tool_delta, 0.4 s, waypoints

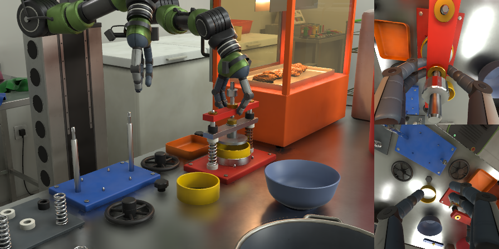R -113 226 1099, 0 100 0, 11 0 99, 46, tips 0 -32 146, 12 31 147, -12 30 147. L 122 321 1214, 0 100 0, 75 0 -66, 29, tips 0 24 144, 12 -22 146, -12 -22 146. Base. Camera 488, 0 29 96, 100 0 0

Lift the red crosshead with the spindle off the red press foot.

R501500500500500500499t500500500i500500500m500500500 L500499474500500500485t500465482i500527489m500528488 B500500500
